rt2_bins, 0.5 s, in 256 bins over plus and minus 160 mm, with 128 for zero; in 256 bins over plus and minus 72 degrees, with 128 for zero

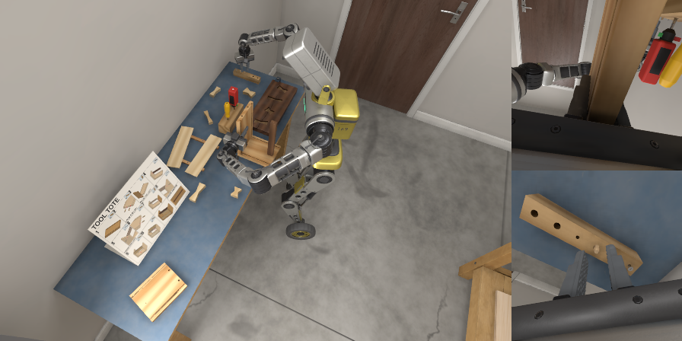R 429 -559 70, 0 0 -100, 93 38 -1, 25. L 390 -3 180, -38 -93 0, 93 -38 -1, 18. Base. Camera 306 1043 1473, 1 -52 -85, -100 -6 3

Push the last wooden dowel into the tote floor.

0 128 128 115 128 128 127 196 128 128 120 128 129 128 255 128 128 128
